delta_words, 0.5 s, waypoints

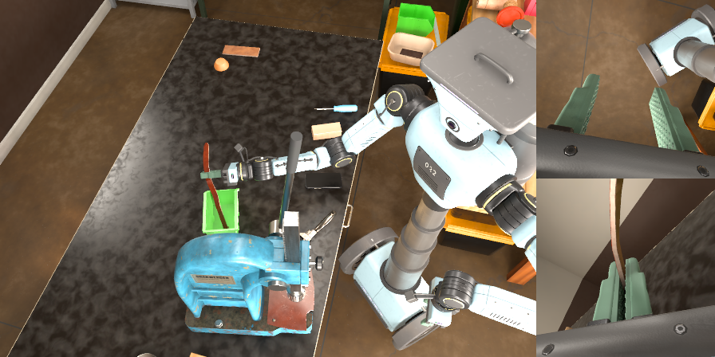R -326 1314 858, -100 1 -6, -3 69 72, 3. L 337 1250 344, -10 99 4, 28 -1 96, 51. Camera 1537, -6 84 53, 100 8 0

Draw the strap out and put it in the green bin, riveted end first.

R right 11 down 52 away 45 tipnear 12 tipright 1 close 3 L right 0
